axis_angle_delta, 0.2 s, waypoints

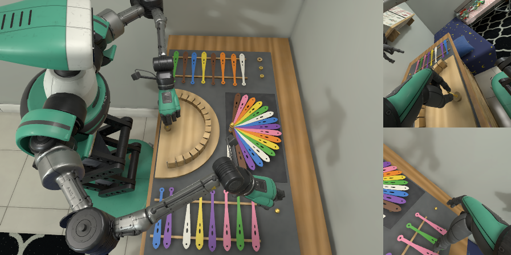R 647 -311 984, -1 0 -100, 100 3 -1, 96, tips 15 -12 123, 23 106 124, 6 106 125, -10 40 66, -21 39 60. L 351 4 880, 1 -5 -100, -17 98 -5, 0, tips 15 -37 125, 16 -57 126, 6 -44 71, -10 -40 63, -21 -40 57. Base. Camera 476 -571 1768, -3 52 -85, 100 4 -1

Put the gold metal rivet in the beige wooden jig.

right thumb: 0.0 0.0 0.0; index: 0.0 0.0 0.0; middle: 0.0 0.0 0.0; ring: 0.0 0.0 0.0; little: 0.0 0.0 0.0
left position: 0.0 0.0 0.0; gripper: 0.7; thumb: 0.0 0.7 -0.1; index: -0.1 -0.6 -0.1; middle: 0.0 0.0 0.0; ring: 0.0 0.0 0.2; little: 0.0 0.0 0.0
base: 0.0 0.0 0.0
